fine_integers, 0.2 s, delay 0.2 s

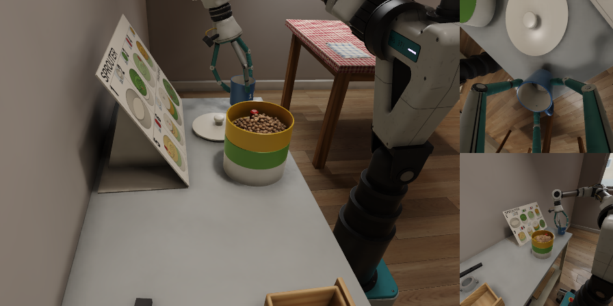R 379 -279 930, -33 5 -94, 31 -94 -16, 70, tips 0 -40 199, 35 20 200, -38 23 199. Camera 504 636 1336, -9 -81 -58, -100 7 6
37873,-27902,92984,-29461,-5173,4909,7006,0,-3953,19876,3513,2013,19961,-3771,2318,19948

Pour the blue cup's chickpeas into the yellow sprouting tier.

37890,-27893,91216,-29529,-5228,4855,5520,0,-1640,19403,540,385,19077,-618,365,19165
